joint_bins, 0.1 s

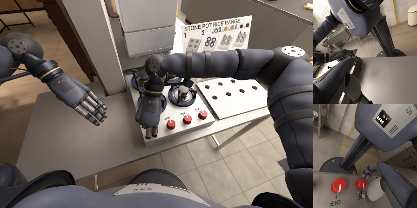R joints 92 12 -98 101 130 -80 -91, 312 34 101, -3 2 -100, -99 11 3, 35, tips 15 21 124, 24 70 126, 7 71 126, -10 42 56, -22 42 51. L joints 62 81 -54 123 127 -90 -73, 320 280 160, 0 1 -100, 45 89 0, 96, tips 15 31 112, 21 -124 112, 4 -125 113, -12 -125 109, -29 -121 89. Torso joints 645. Base. Camera 122 7 526, 58 5 -82, 9 -100 0

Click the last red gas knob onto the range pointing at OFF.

130 130 131 129 130 125 129 120 128 128 128 128 128 128 128 128 128 127 129 131 127 129 127 128 128 128 128 128 128 128 255 128 128 128 128 128 128 128 128 128 128 128 128 128 128 128 128 128 128 128
